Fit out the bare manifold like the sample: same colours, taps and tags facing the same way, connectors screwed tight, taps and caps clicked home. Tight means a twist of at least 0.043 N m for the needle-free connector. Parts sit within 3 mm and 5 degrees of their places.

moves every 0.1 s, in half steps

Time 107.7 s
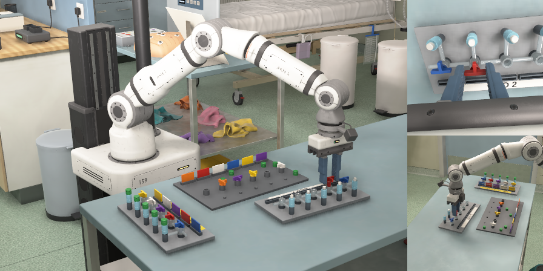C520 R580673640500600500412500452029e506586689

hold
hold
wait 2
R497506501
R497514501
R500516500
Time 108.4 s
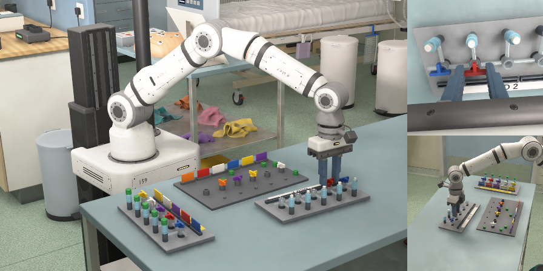C520 R580675640501600500412500452029e506586689

R500516500
R500514500
R498516499
hold
hold
R498506499
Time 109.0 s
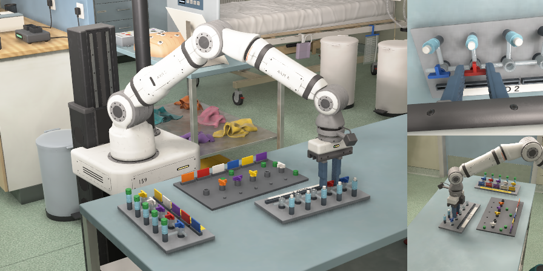C520 R580676640501600500412501452029e507587689

R498500499501500503510
hold
R498498499
hold
R499496502
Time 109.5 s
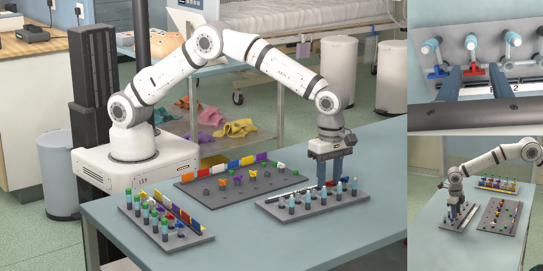C520 R580676640500600500412500452039e507587689

R499484502
R497468503
R477460509
R451462518500498500500
R416472530500496500500
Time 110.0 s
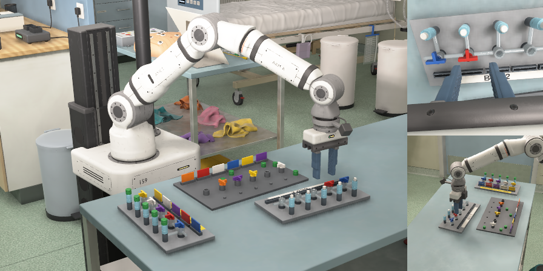C520 R575669642500600500413500451039e502581691

R393484541500496500500
R380494546500496500500
R375498547500494500500
R376500545500494500500
R378502546500494500500
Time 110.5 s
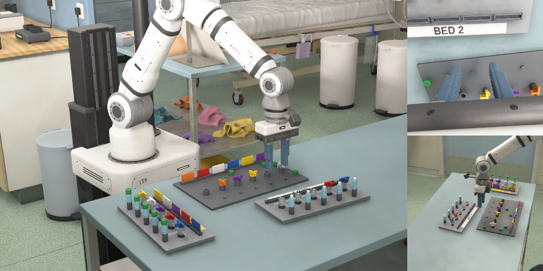C520 R544667653501600500415500447039e480561702

R385514544501496503500
R395524539501496503500
R430532527
R463532514
R488522504
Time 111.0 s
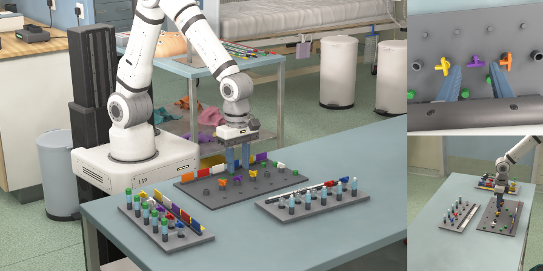C520 R521673661501600500417500445039e468554708

hold
hold
hold
R502510501500498500500
R502520501
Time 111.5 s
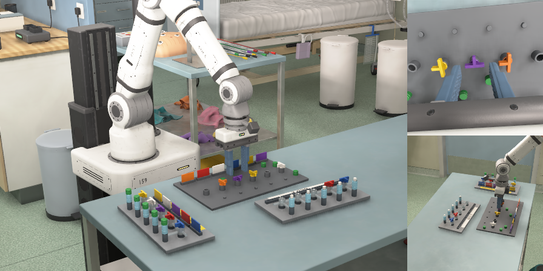C520 R521675661500600500417500444039e468555708

R502524501
R500522500
R499516502
hold
R500502500
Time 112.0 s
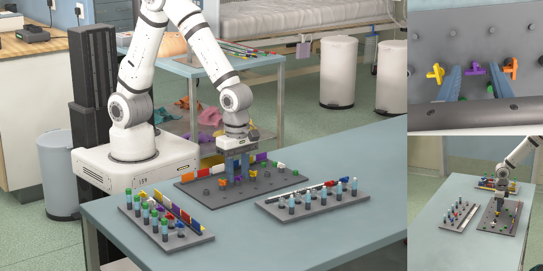C520 R521680661500600500417500444039e471556706

R500500500500500500461
hold
hold
hold
hold
hold
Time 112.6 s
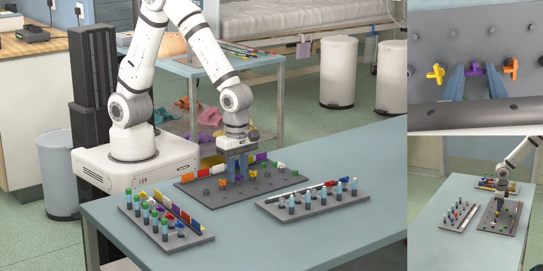C520 R521680661500600500417500444029e471556706

R500492500
R500484500
R498474499
R503466497
R523456485500502500500
